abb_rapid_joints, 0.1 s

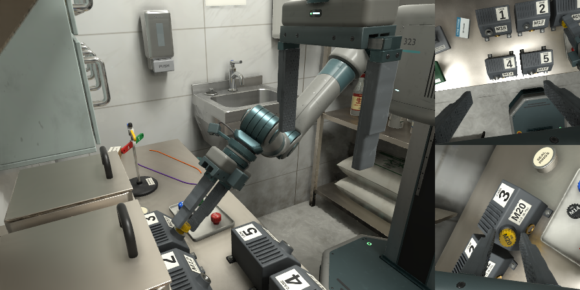R joints 46 2 -40 89 3 -88 108, 798 -23 80, 71 0 -71, -66 -37 -66, 44. L joints 96 29 -67 80 90 -116 52, 674 208 327, 0 0 -100, 0 -100 0, 128. Torso joints 616. Camera 949 487 480, -38 -84 -39, -90 43 -4
T_ROB_R: MoveAbsJ [46.3,2.4,-39.8,88.8,2.6,-88.1,108.0], vmax, fine, tool0;
T_ROB_R: g_MoveTo 43.6;
T_ROB_L: MoveAbsJ [95.6,29.4,-67.4,80.0,90.4,-115.8,51.6], vmax, fine, tool0;
T_ROB_L: g_MoveTo 128.0;
Set_torso [616.3];

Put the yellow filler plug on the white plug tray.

T_ROB_R: MoveAbsJ [46.3,2.4,-39.9,88.7,2.1,-88.0,108.3], vmax, fine, tool0;
